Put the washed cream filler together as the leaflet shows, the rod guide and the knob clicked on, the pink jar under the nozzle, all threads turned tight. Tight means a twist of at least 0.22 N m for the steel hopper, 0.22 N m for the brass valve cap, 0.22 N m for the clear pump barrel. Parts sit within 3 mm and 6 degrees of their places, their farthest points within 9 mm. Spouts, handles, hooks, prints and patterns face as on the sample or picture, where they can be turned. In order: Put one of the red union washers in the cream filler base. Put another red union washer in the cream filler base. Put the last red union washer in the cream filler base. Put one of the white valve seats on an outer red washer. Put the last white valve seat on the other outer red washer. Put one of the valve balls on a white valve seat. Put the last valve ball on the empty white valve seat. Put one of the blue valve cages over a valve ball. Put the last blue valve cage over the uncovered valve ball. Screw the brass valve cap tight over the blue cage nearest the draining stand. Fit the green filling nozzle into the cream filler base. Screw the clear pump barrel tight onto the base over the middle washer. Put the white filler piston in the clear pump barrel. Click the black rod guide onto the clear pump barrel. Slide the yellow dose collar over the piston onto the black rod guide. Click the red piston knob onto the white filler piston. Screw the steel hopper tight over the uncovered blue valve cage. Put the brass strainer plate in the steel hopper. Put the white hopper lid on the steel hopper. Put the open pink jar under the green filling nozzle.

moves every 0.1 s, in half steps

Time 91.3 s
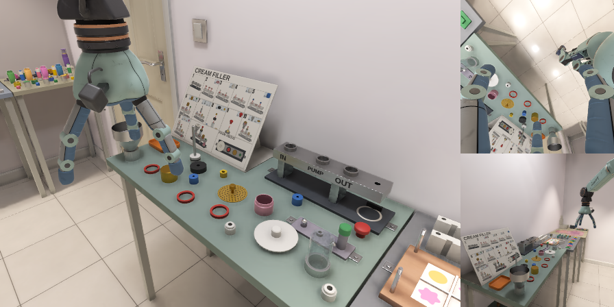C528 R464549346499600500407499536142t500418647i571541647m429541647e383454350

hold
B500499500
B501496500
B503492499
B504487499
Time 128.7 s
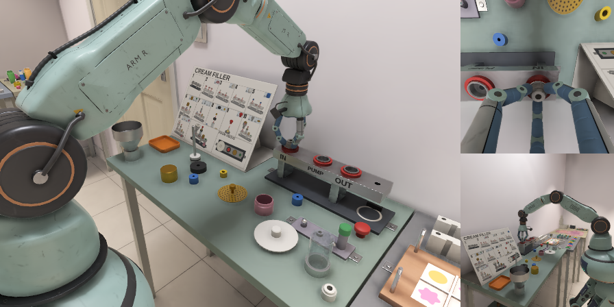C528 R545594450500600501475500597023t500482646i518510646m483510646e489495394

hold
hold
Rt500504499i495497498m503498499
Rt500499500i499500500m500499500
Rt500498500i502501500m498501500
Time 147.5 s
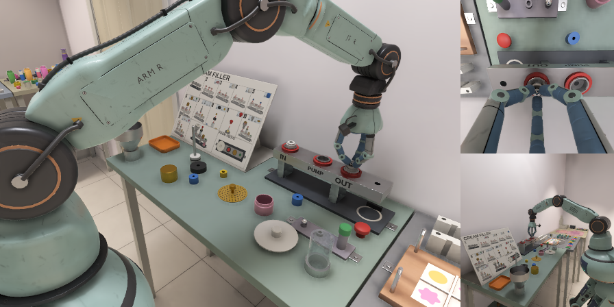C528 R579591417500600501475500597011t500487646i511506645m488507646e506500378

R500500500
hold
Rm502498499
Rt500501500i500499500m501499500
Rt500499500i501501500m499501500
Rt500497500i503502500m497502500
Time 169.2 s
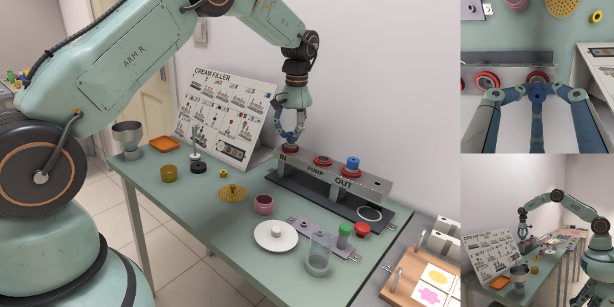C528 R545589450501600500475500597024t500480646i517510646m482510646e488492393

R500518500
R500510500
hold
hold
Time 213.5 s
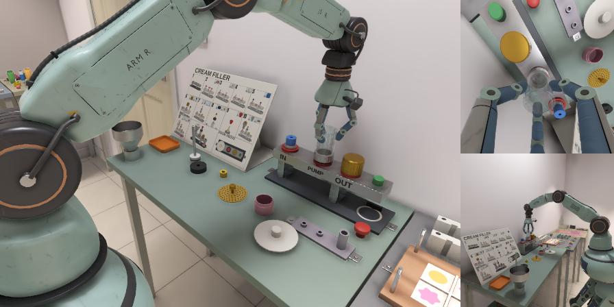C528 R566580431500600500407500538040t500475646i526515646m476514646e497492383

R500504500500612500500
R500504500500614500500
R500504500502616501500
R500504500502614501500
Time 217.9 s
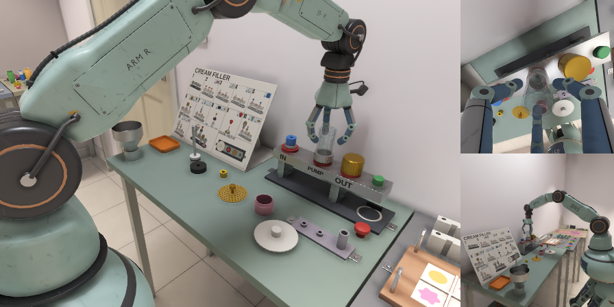C528 R565581431500600500495500400055t500465647i531519647m470518646e497492384

R501500498500388500500
R501500498498392499500i499499500
R500500500498390499500
R500500500500390500500
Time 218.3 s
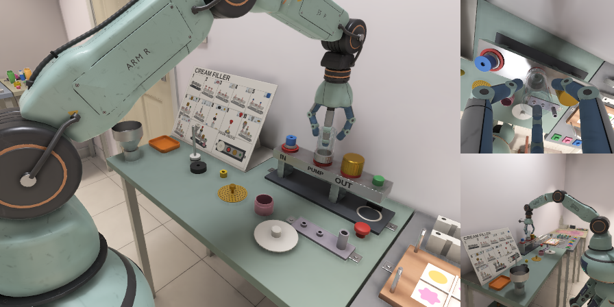C528 R565581431500600500569500428054t500465647i530518647m470517646e497492383

R500500500500388500500
R500500500498388499500
R500500500498390499500
R500500500499390502500
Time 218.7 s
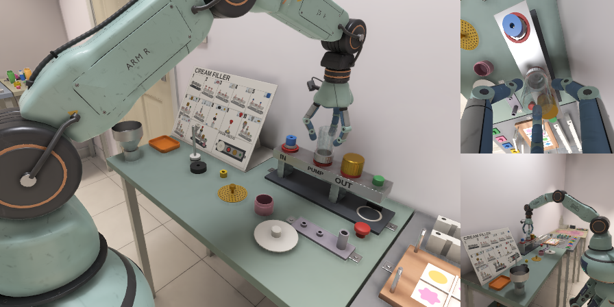C528 R565581431500600500600500502054t500465647i530518647m470517646e497492383

R500500500499388502500
R500500500498390499500
R500500500498390499500
R500500500500390500500
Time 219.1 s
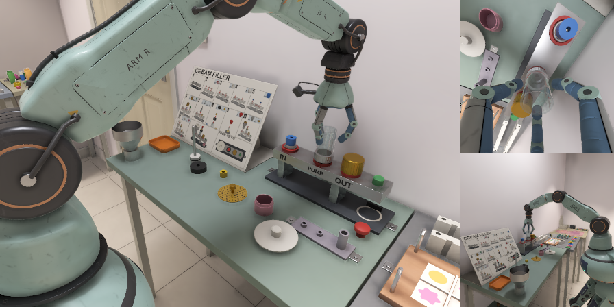C528 R565581431500600500567500575054t500465647i530518647m470517646e497492384

R500500500500390500500
R500500500498388499500
R500500500498388499500
R500500500500388500500
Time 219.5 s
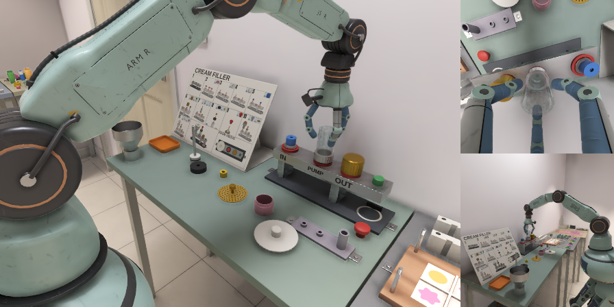C528 R565581431500600500490500600054t500465647i530518647m470517646e497492383

R500500500500392500500
R500500500498390499500
R500500500498390499500
R500500500498390499500
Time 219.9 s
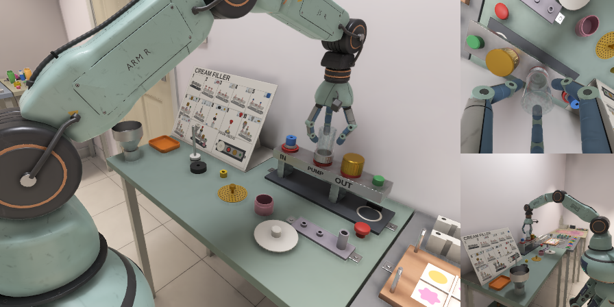C528 R565581431500600500421500561054t500465647i530518647m470517646e497492383

R500500500500388500500
R500500500500388500500
R500500500498390499500
R500500500498398499500t500505500i495497500m504498500
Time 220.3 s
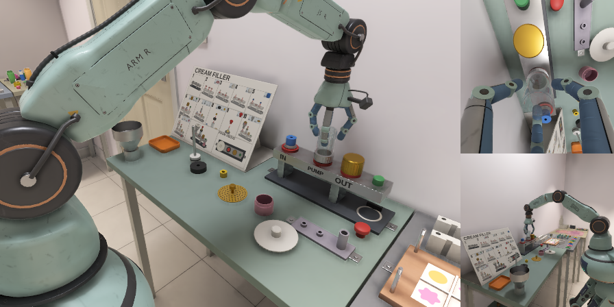C528 R565581431500600500401500484054t500465647i530518647m470517646e497492383

R500500500500432500500
R500500500500466500500t500505500
R500500500500488500500t500505500i495497500m504498500
Rt500505500i500499499m504498500
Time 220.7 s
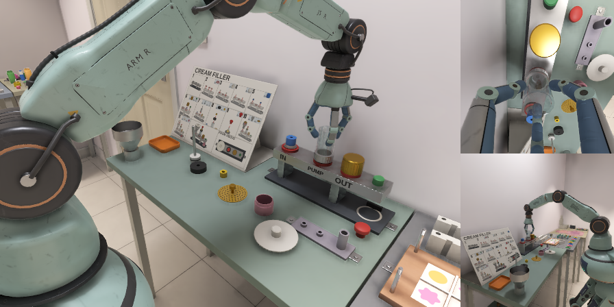C528 R565581431500600500408500460044t500471647i526515647m473515647e497492383

Rt500501500i498499499m501500500
Rt500509496i487492494m512493495
R500500500500510500500t500518492i475485488m522487489
R500500500500550500500t500523489i469482483m529483484
R500500500500592500500
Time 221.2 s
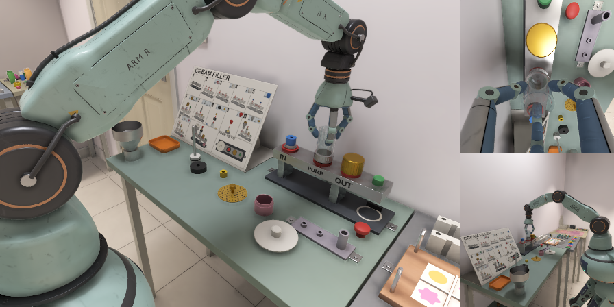C528 R565581431500600500403500475040t500473646i525514646m475514646e497492384

R500498500502610501500
R500498500502610501500
R500498500500612500500
R500498500500612500500
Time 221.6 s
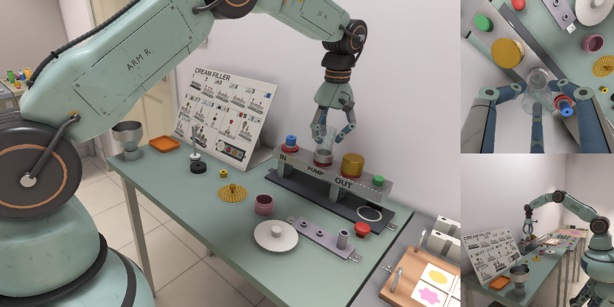C528 R565581431500600500417500555040t500473646i525514646m475514646e497492383

R502498501500612500500
R502498501502616501500
R500498500503612499500
R500498500501614498500
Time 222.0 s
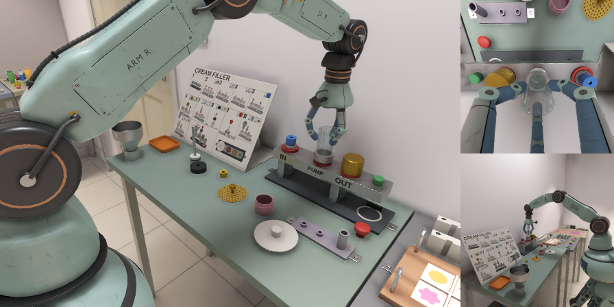C528 R565581431500600500485500599040t500473646i525513646m476514646e497492383

R501498503500612500500i469485483
R502498501502612501500
R502498501503614499500
R502498501501612498500
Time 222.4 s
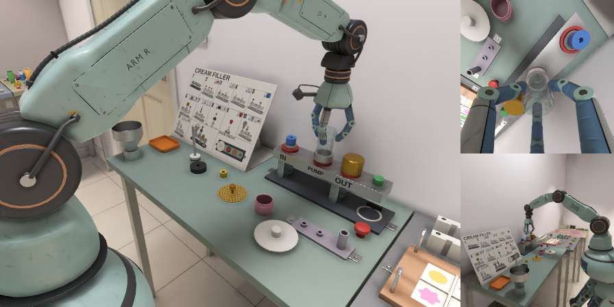C528 R565581431500600500564500577040t500473646i525513646m476514646e497492383

R502498501500614500500
R502498501502616501500
R502498501503616499500
R502498501501614498500
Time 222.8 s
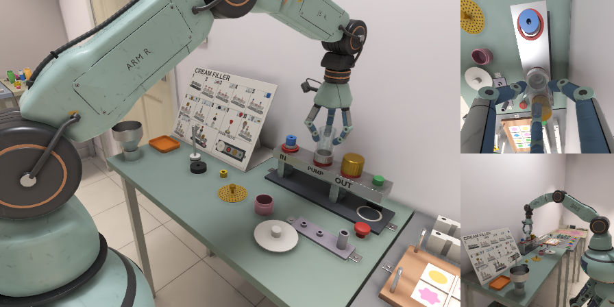C528 R565581431500600500600500504040t500473646i525514646m475514646e497492383

R502498501500614500500
R502498501500614500500
R502498501501614498500
R502498501501614498500
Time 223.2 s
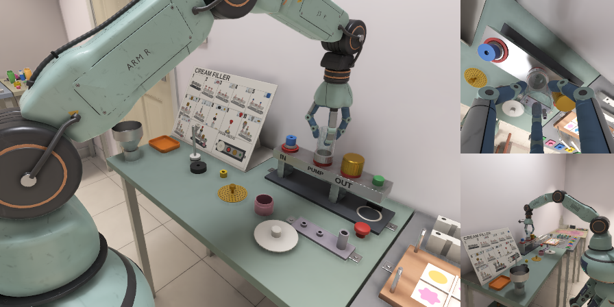C528 R565581431500600500570500428040t500473646i524514646m475513646e497492384

R502498501502614501500
R502498501502612501500
R500498500501614498500i470485484m529486484
R500498500501614498500
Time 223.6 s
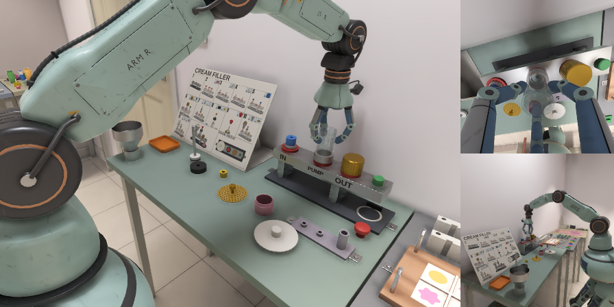C528 R565581431500600500491500400040t500473646i524514646m475514646e497492384

R500498500500612500500
R503500499502604501500
R500498500500560500500
R500498500500520500500
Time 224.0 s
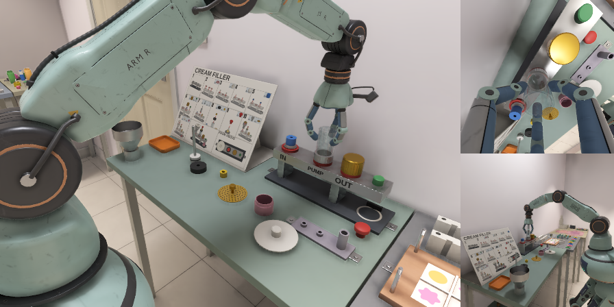C528 R565581431500600500431500428040t500474646i525514646m475514646e497492384

hold
hold
R500498500500496500500t500515494i478489490m521489490
R500498500500494500500t500505499i493497498m506497498
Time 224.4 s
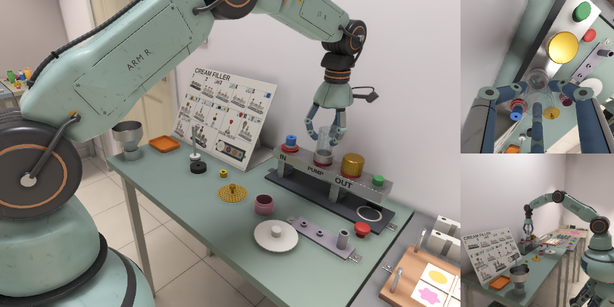C528 R565581431500600500431500428040t500473646i525515646m475514646e497493384

R500498500500492500500t500499500i501500500m499501500
R500500500500482500500t500497500i503501500m498502500
R500500500500444500500t500495500i504502500m497503500
R500500500500406500500
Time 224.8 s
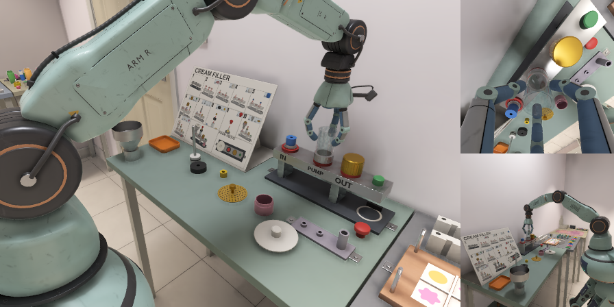C528 R565581432500600500448500415047t500470646i527516647m472516646e497493384

R498500499500388500500i503501500
R499500497500382500500t500498500m499500500
R501500498500384500500t500498500
R500500500498384499500
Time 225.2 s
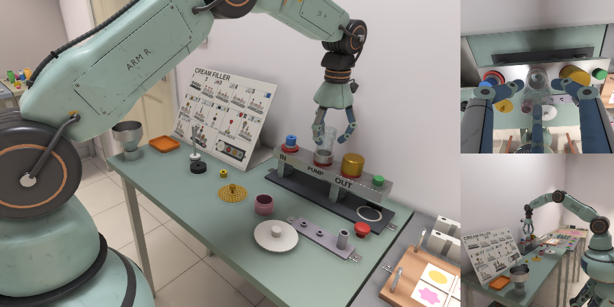C528 R565581431500600500529500404052t500467646i530517647m470517646e497492383

R500500500498384499500
R500500500500382500500t500499500
R500500500500384500500m499500500
R500500500500384500500
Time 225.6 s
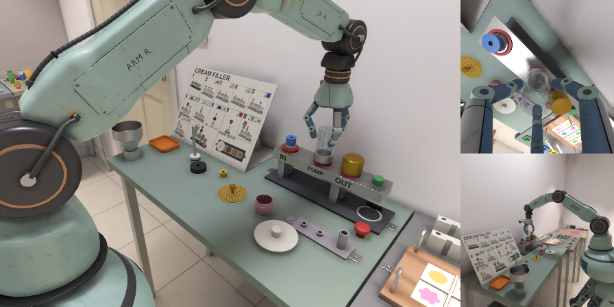C528 R565581431500600500592500460053t500465646i530517647m470517646e497492383

R500500500498382499500
R500500500498384499500
R500500500500382500500
R500500500499382502500
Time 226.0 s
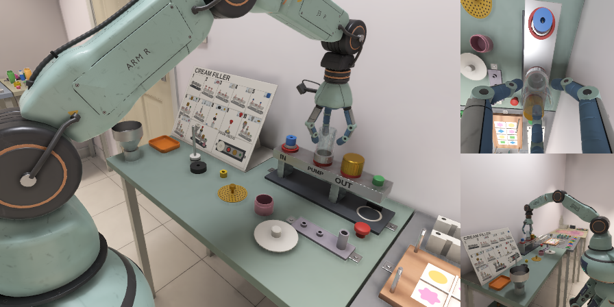C528 R565581431500600500590500544054t500465646i530517647m470517646e497492383

R500500500498382499500
R500500500498384499500
R500500500498386499500
R500500500500382500500
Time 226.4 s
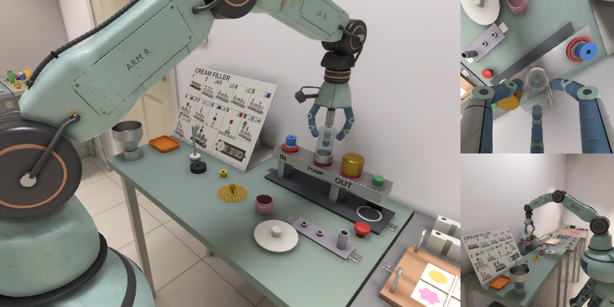C528 R565581431500600500523500597054t500465646i530517647m470517646e497492383

R500500500500384500500
R500500500498386499500
R500500500498386499500
R500500500498382499500
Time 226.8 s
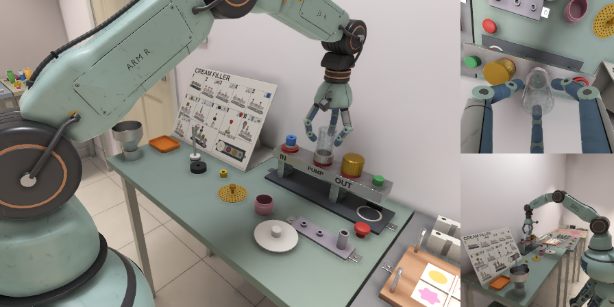C528 R565581431500600500442500581054t500465646i530517647m470517646e497492383

R500500500498382499500
R500500500500392500500t500504500i495497500m504498500
R500500500500424500500
R500500500500460500500t500504500m504498500
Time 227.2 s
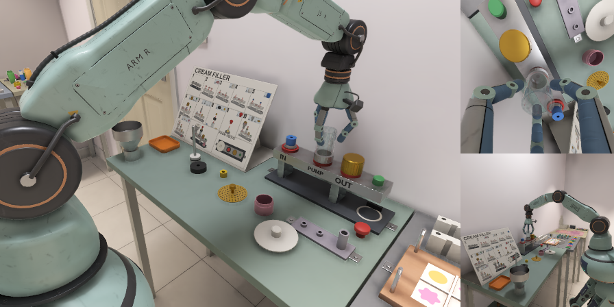C528 R565581431500600500402500519048t500468646i527516647m472516646e497492383

R500500500500486500500t500504500i495497499m504498500
R502500501500496500500t500504500i500500499m504498500
R502500501t500501500m500501500
Rt500507497i488492495m511494496
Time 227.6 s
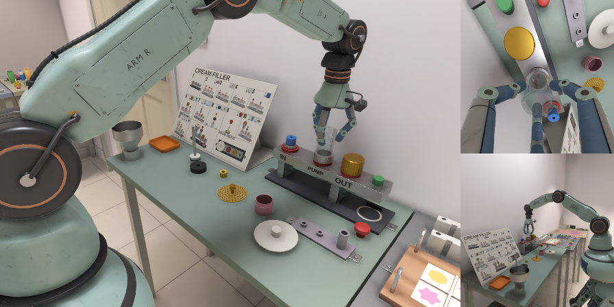C528 R565581431500600500401500513045t500471646i527516647m474515647e497492383

R500500500500508500500t500516494i476485489m521487490
R500500500500548500500t500522490i469481482m529483483
R500498500500590500500i470482483m528483484
R501498498500612500500
